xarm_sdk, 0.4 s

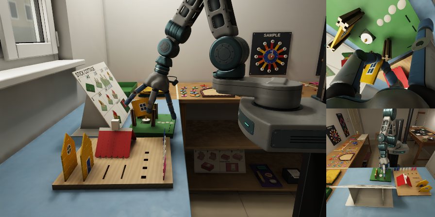R 509 -153 97, 32 8 -95, 0 100 9, 0, tips 0 -9 156, 109 0 151, 0 7 156, -98 0 156. Base. Camera 376 774 382, 8 -95 -29, -100 -8 -1
arm.set_servo_cartesian([508.7, -153.4, 97.4, 174.8, 18.3, 178.2])
arm.set_gripper_position(0)
arm.move_thumb(0.0, -9.3, 155.7)
arm.move_index(108.7, 0.0, 150.5)
arm.move_middle(0.0, 6.9, 155.6)
arm.move_ring(-98.1, 0.0, 155.9)
base.move(0.0, 0.0, 0.0)

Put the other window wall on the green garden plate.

arm.set_servo_cartesian([510.5, -153.5, 92.1, 174.9, 18.4, 178.2])
arm.move_thumb(0.0, -11.6, 155.9)
arm.move_index(108.9, 0.0, 150.3)
arm.move_middle(0.0, 9.1, 155.7)
arm.move_ring(-97.8, 0.0, 156.0)
